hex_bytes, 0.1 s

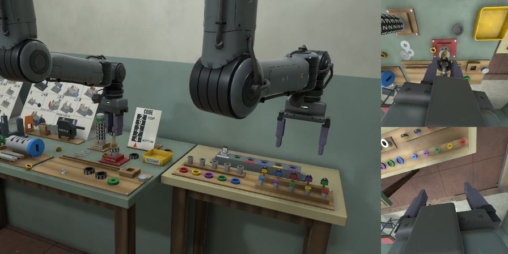R 300 250 755, 0 100 0, 90 0 -43, 94. L -258 327 1047, 0 100 0, 83 0 -56, 35. Base. Camera 1244, 1 27 96, 100 -5 0

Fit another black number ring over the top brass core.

8008008008008008000007FF7FE826800800800BC9800800800
